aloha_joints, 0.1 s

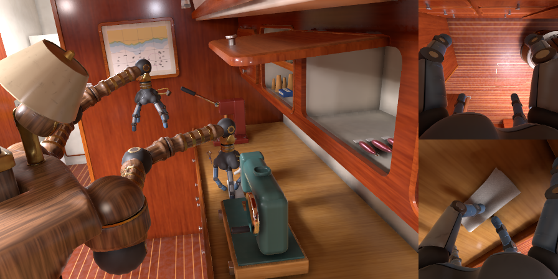R joints -52 93 87 72 88 94 28, 794 -14 902, -1 0 -100, -67 75 0, 28, tips 0 -24 179, 146 0 158, 0 24 179, -146 0 157. L joints 48 111 -81 59 104 -108 105, 780 468 1148, 0 0 -100, 0 -100 0, 195, tips 0 110 179, 110 0 179, 0 -110 179, -110 0 179. Torso joints 152. Camera -249 -853 1618, 70 63 -34, 65 -76 -8
[0.843, 1.938, -1.411, 1.028, 1.815, -1.887, 1.825, 1.00, 0.000, 0.110, 0.179, 0.110, 0.000, 0.179, 0.000, -0.110, 0.179, -0.110, 0.000, 0.179, -0.906, 1.630, 1.517, 1.254, 1.535, 1.641, 0.492, 0.14, 0.000, -0.024, 0.179, 0.146, 0.000, 0.158, 0.000, 0.024, 0.179, -0.146, 0.000, 0.157, 0.152]

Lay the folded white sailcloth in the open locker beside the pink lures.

[0.844, 1.938, -1.410, 1.028, 1.815, -1.887, 1.825, 1.00, 0.000, 0.110, 0.179, 0.110, 0.000, 0.179, 0.000, -0.110, 0.179, -0.110, 0.000, 0.179, -0.906, 1.630, 1.517, 1.254, 1.535, 1.641, 0.492, 0.10, 0.000, -0.019, 0.178, 0.146, 0.000, 0.157, 0.000, 0.019, 0.179, -0.146, 0.000, 0.158, 0.152]
